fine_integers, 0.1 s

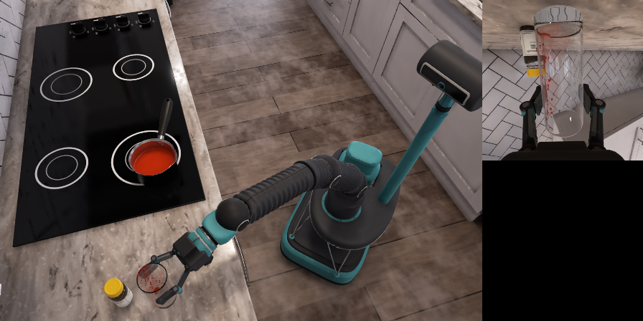R 845 -298 1039, 91 -35 -22, 35 94 0, 61. Camera 952 -14 1821, -51 -29 -81, -49 87 0
84512,-29754,103903,3251,17742,-2590,6117

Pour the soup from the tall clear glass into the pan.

84649,-29577,102485,3262,17753,-2561,5137
